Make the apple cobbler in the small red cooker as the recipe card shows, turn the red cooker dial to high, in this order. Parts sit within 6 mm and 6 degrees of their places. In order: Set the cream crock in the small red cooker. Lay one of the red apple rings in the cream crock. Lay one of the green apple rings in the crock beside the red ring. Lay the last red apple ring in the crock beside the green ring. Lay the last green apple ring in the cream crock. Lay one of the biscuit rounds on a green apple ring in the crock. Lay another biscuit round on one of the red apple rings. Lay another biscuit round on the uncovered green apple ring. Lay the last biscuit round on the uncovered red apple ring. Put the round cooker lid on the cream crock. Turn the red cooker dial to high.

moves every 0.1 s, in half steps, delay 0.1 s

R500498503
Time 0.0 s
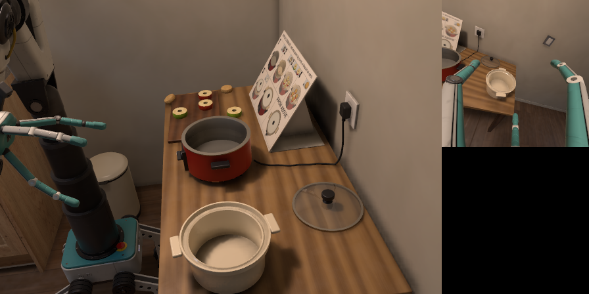C536 R426608400592540496492508401175t500404700i583548700m417548700e327646453

Rt500498499i502501499m498501499
Rt500490495i509505495m491505495
Rt500481490i517510489m483510489
Rt500477486i520512485m480512485
Rt500483489i515509488m485509488
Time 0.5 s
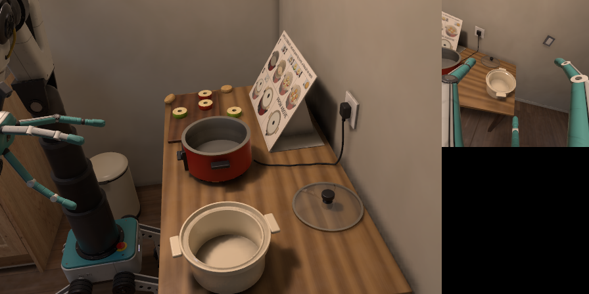C536 R426608400592540496492508401175t500392694i593553694m407553694e327646453

hold
hold
hold
hold
R501502501e486498494
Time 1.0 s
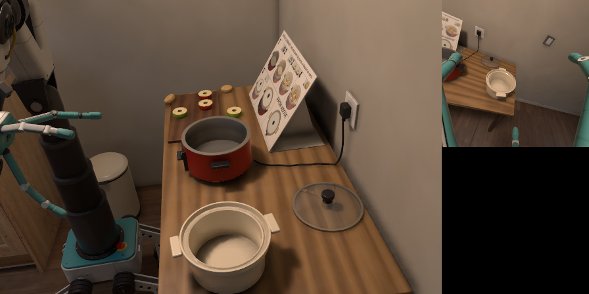C536 R426608400592540496492508401175t500375683i608562682m392562682e327646453

R501516501e458498491
R500534503e437504489
R500552503e432514493
R500564503e439520501
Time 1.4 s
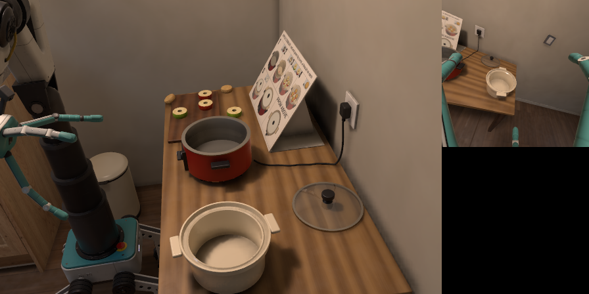C536 R426610400592540496492508401175t500375683i608562682m392562682e322646452

R503562503e450526501
R501556504e462528498
R500550503e470530492
R500550503e470530490
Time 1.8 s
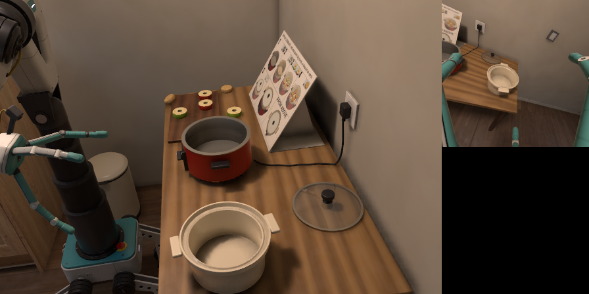C536 R426621400592540496492508401175t500375683i608562682m392562682e312650452

R501546501e469528485
R501536501e469520480
Re475506483
hold
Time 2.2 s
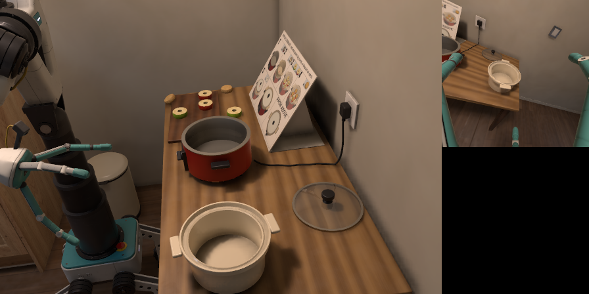C536 R426629400592540496492508401175t500375683i608562682m392562682e307654451

hold
hold
hold
R503500503
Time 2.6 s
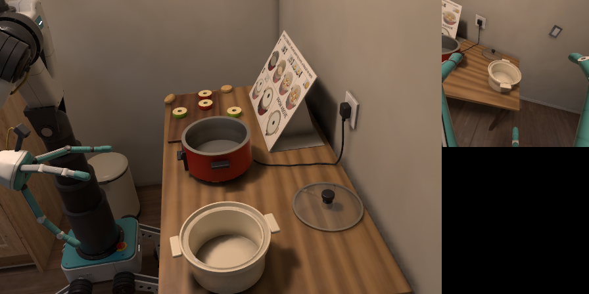C536 R426630400592540496492508401175t500375683i608562682m392562682e305654450

R508502503504502504500
R517504503510504507500
R527508505517508512500
R535510505524512516500
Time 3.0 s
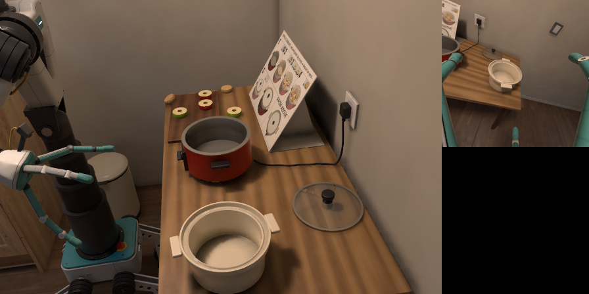C536 R427631400591541496491510401175t500375683i608562682m392562682e305654448

R544514505528516520500
R549516505531518523500
R554518504531520523500
R554516504531520523500
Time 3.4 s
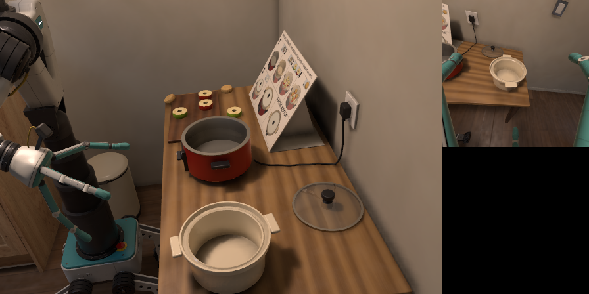C536 R433634401586551496481524405175t500375683i608562682m392562682e307650435

R554516504531522523500
R552516505531524523500
R554518506529524524500
R554518506529526524500
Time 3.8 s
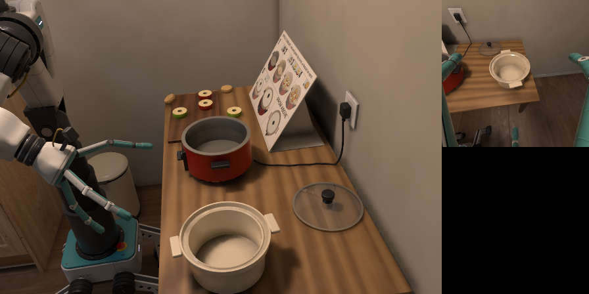C536 R443638401576565496463538415175t500375683i608562682m392562682e316645417

R555518505529526524500
R555518505527528524500
R555518505525528523500
R554518506524530524500
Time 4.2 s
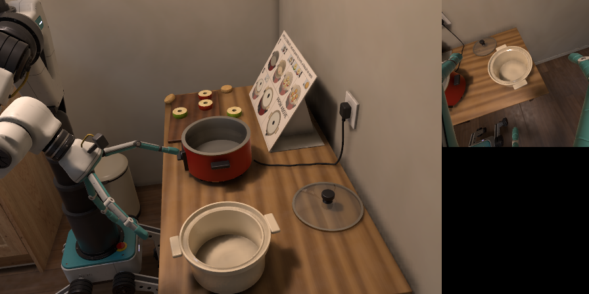C536 R451643402565576497445545430175t500375683i608562682m392562682e329639403

R552518505524530524500
R552518505521530524500
R552518505521532524500
R552518505519532523500
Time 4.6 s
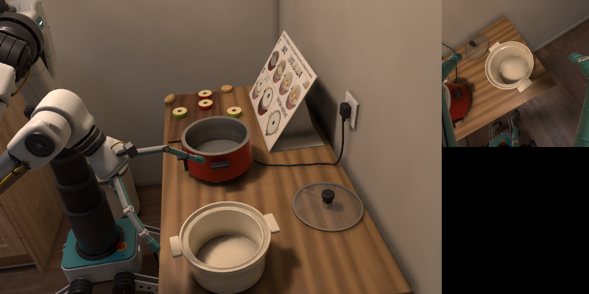C536 R460647402553585498427544447175t500375683i608562682m392562682e344632392

R554518504518534524500
R552520505518534524500
R552518505515534524500
R552520505514534523500
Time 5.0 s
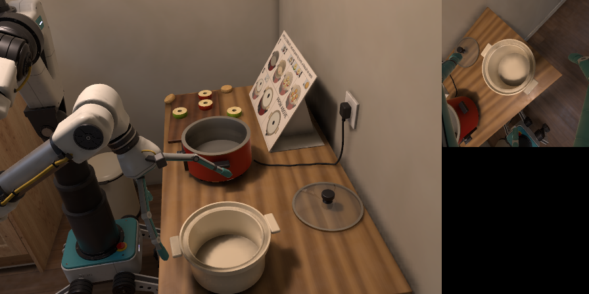C536 R468651403539592499413537468175t500375683i608562682m392562682e359623384

R552520505514534523500
R552520505511534523500
R547518505510532521500
R538516505507528518500e561420488
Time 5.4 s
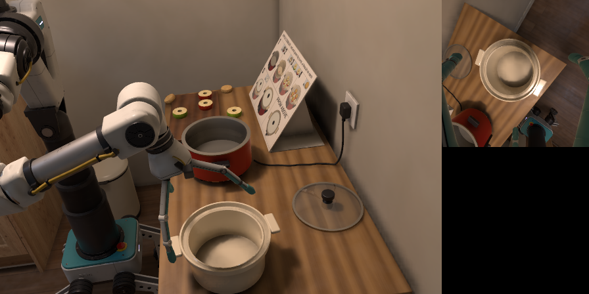C536 R477656404525597499404525489175t500375683i608562682m392562682e374609380

R533516502507526516500e552442497
R530516499505526514500
R530516499505526514500
R534518503504526516500
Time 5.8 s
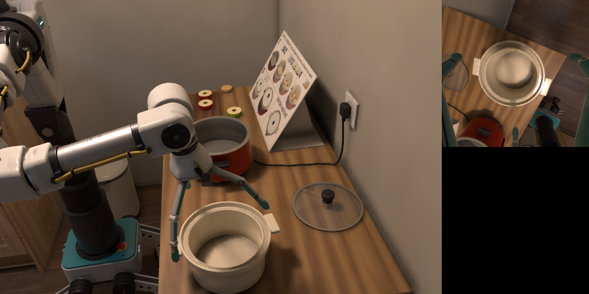C536 R482659403515599499401515506175t500375683i608562682m392562682e385597379

R535518505503526517500
R537518506503526517500
R531514506501524516500
R525510506501518513500
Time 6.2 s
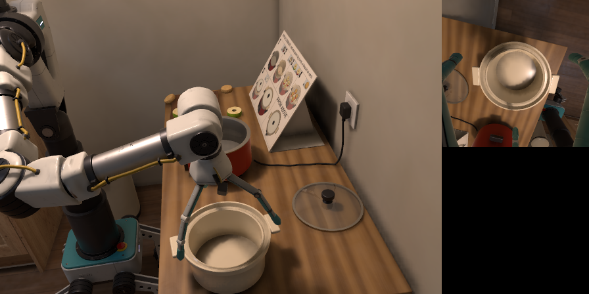C536 R488663404504600500402504522175t500375683i608562682m392562682e397607385

R513504504498512507500
hold
R499498501
R499496501500500500500
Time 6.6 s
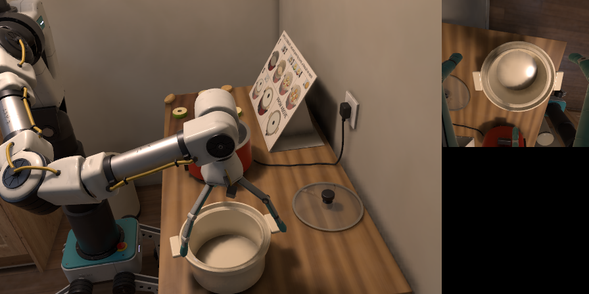C536 R490664404500600500404500528175t500375683i608562682m392562682e404611389

hold
hold
R496516504
R493536507
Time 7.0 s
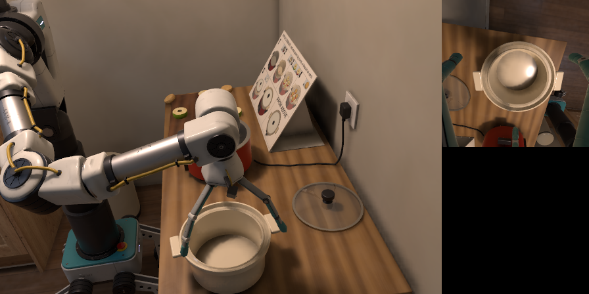C536 R490664404499600500404499528175t500375683i608562682m392562682e404611389

R493558507
R494566506
R496562504
R497552503
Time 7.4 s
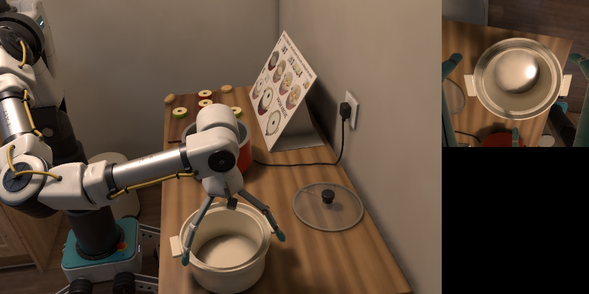C536 R489674405499600500404499528175t500375683i608562682m392562682e402613389

R497538503
R499528501
hold
hold
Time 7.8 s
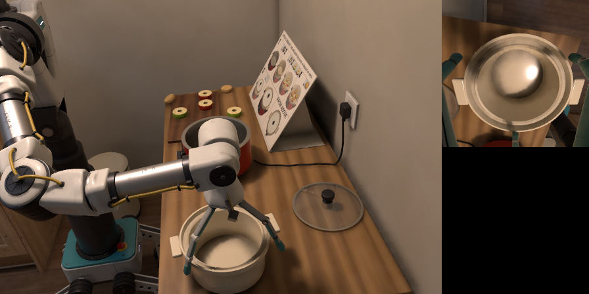C536 R489681405499600500404499528175t500375683i608562682m392562682e402616390

R497498503
R497498503
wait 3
R497496503
R496494504
hold
R496494501
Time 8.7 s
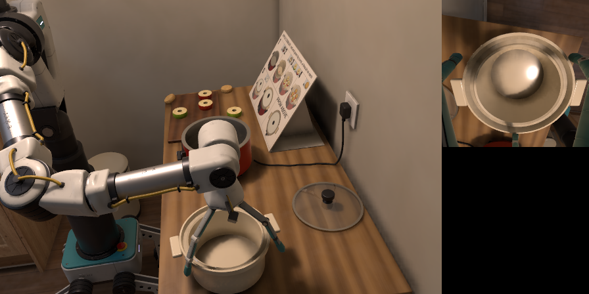C536 R489682405500600500404499528175t500375683i608562682m392563682e401616390

hold
hold
hold
Rt500507503i494496503m506496503
Rt500513506i489494507m511493507
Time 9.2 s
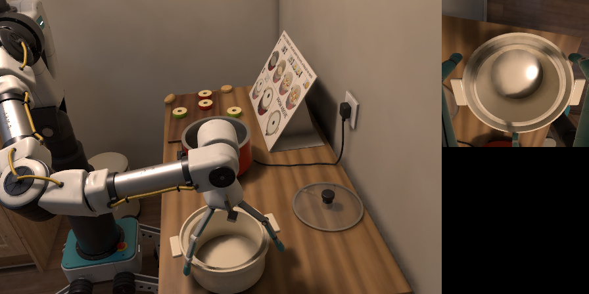C536 R489681405500600500404499528175t500375683i608562682m392563682e401616390

Rt500512507i490494508m501499501
Rt500510507i497498502m498501499
Rt500512508i499499500
Rt500511503i481489508m516491508
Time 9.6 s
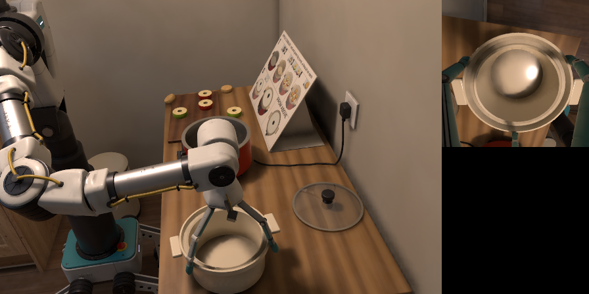C536 R489681405500600500404500528175t500388690i601559687m393561683e401616390

Rt500522505i463478514m535480515
Rt500533508i447469516m548473517
Rt500533509i449471515
Rm547476516
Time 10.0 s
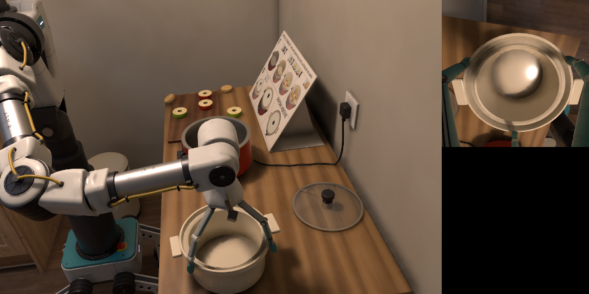C536 R489681405499600500404499528175t500393691i599557687m396558684e401615390

Rm546477516
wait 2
R497498503
R497496503
R497494503m547477516
R497490503
R497486503
R497482503
R497478503t499530508i449472515m548478516
R497474503
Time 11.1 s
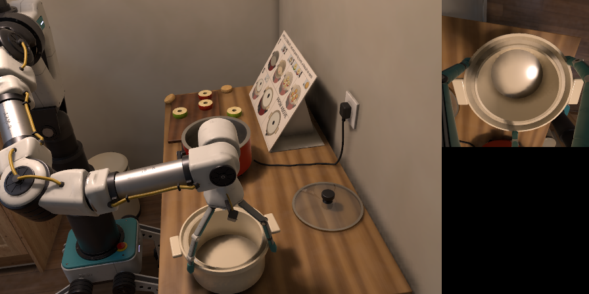C536 R489681405499600500404499528175t500393691i598557687m396559684e401615390

R497470503
R496470504
R496466504
R497468503
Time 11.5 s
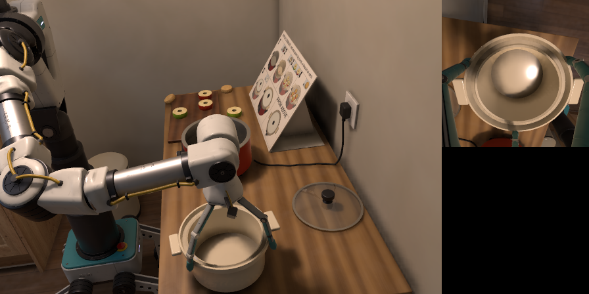C536 R489678405500600500404500528175t500394691i599558687m397559684e401614389

Rt499529508i447472515m548478516
hold
hold
hold
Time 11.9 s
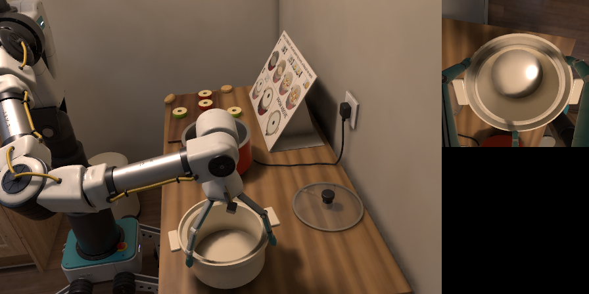C536 R489675405500600500404500528175t500394691i598558687m397560684e401613389

R496480510500496500500
R496470515500492500500t499528508i447473515m550478516
R495454527500486500500
R495444532500482500500
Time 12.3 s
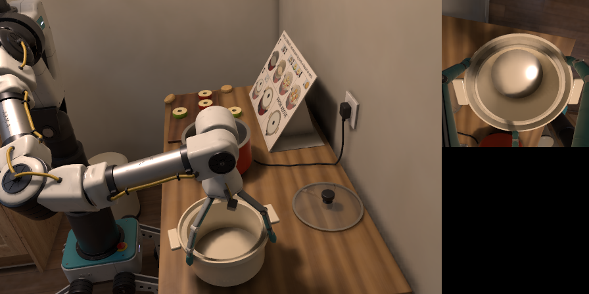C536 R489674406500600500403500526175t500394691i598558687m397560684e402613389

R495430544500476500500
R494422554500470500500e520474500
R493416571501464501500e524462499
R490414582501460501500e531454500
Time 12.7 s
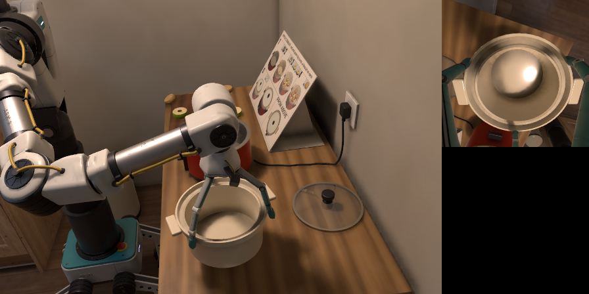C536 R489664413500600500401500511175t500394691i598558687m397560684e404611389

R493418593501456501500t499527508i446473515m550479516e535454505
R491424600501454501500e538454508
R491432606501454501500e545460515
R490440610501456501500e545464518
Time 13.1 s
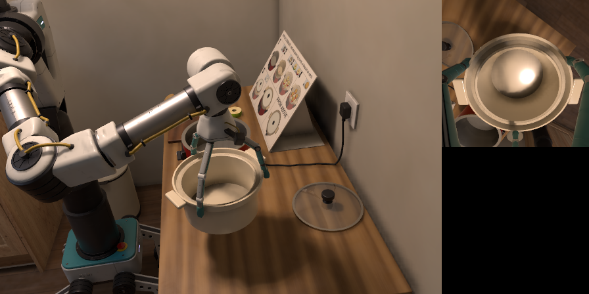C536 R488652429500600500401500485175t500394691i598558687m397560684e410603390

R490450613500456500500e546466522
R490458616500456500500e546470525
R490466619501456501500t499526508i445473515m551479516e552470530
R491474620501458501500e555474536
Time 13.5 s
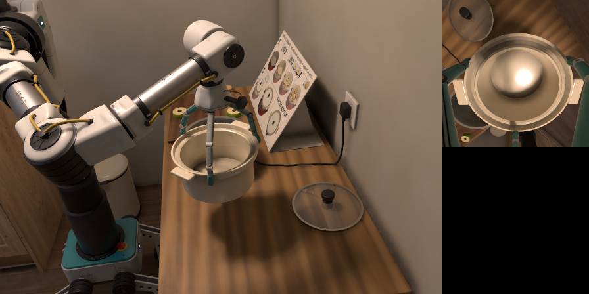C536 R486645448500600500409500459175t500394691i598558687m397560684e418597394

R490480621501458501500e555482542
R490484621500458500500e555478545
R490486621500460500500t499526508i444473515m552479516e557486553
R491488620500460500500t499525507e557488556
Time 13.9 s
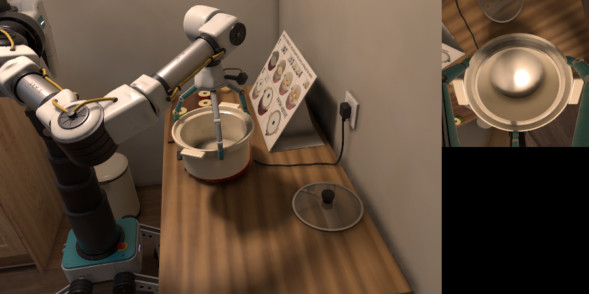C536 R485643468500600500422499438175t500394691i598558687m397560684e429593402

R491490620501460501500e556482557
R490492619501460501500e554482562
R490492610501462499500e549488562
R490494602501464499500e543500561
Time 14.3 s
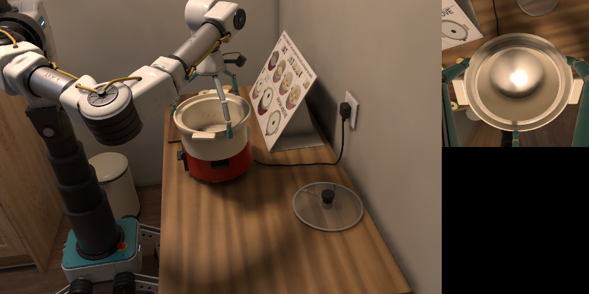C536 R484643488499600500439499421175t500394691i598558687m397560684e439590413

R492496586500470500500t499525508e535504553
R492500572500474500500t499524508e528506546
R494502554500480500500t499524508e519506534
R494504540500486500500t499524507i443474515e511506520
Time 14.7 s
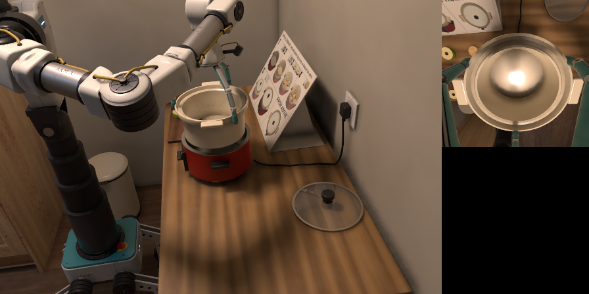C536 R483645503500600500454500411175t500393691i598558687m397560684e446591423

R494500523500492500500t499524508m552479516e505504511
Rt499524508e503502506
Rt499524508
R497490503t499524507m553479516
